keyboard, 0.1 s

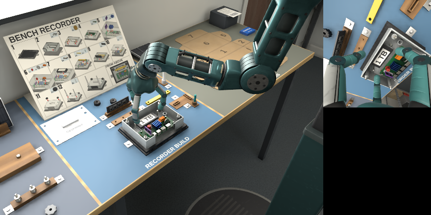R -56 624 724, -1 100 2, 67 2 -74, 87, tips 0 -41 153, 50 29 152, -50 29 153. Base. Camera 1486, 0 65 76, 100 -1 0

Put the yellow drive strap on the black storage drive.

> r1 x1
